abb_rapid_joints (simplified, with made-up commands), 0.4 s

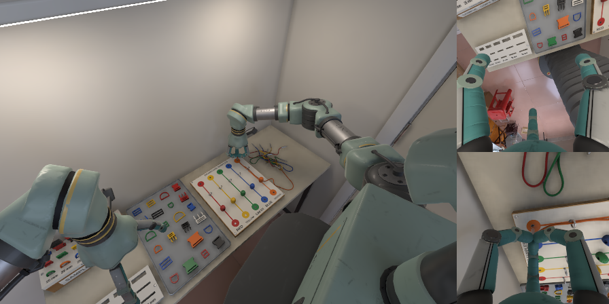R joints 72 52 -86 77 -126 93 49, 539 -393 811, 0 0 -100, -64 77 0, 0, tips 0 -9 132, 8 5 133, -6 4 131. L joints 111 42 -93 120 -108 112 -48, 405 171 1071, 0 0 -100, 0 -100 0, 142, tips 0 82 147, 71 -41 147, -71 -41 147. Torso joints 365. Base. Camera 159 149 1537, 43 -54 -73, -78 -62 -1
T_ROB_R: MoveAbsJ [72.0,51.7,-85.9,77.3,-126.4,92.5,48.6], v10, fine, tool0;
T_ROB_R: g_MoveTo 0.2;
T_ROB_R: Set_thumb [0.0,-8.6,132.3];
T_ROB_R: Set_index [7.6,4.7,132.6];
T_ROB_R: Set_middle [-5.5,4.0,131.2];
T_ROB_L: MoveAbsJ [110.6,41.7,-92.9,119.9,-107.9,112.0,-48.5], v10, fine, tool0;
T_ROB_L: g_MoveTo 142.1;
T_ROB_L: Set_thumb [0.0,82.0,146.6];
T_ROB_L: Set_index [71.1,-41.1,146.5];
T_ROB_L: Set_middle [-71.1,-41.0,146.5];
Set_torso [364.6];
Set_base [0.0,0.0,0.0];

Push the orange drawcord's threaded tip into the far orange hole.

T_ROB_R: MoveAbsJ [71.7,51.6,-85.8,76.8,-126.4,92.1,48.5], v10, fine, tool0;
T_ROB_R: g_MoveTo 0.0;
T_ROB_R: Set_thumb [0.0,-6.4,131.0];
T_ROB_R: Set_index [5.5,3.0,130.1];
T_ROB_R: Set_middle [-4.1,2.9,131.1];
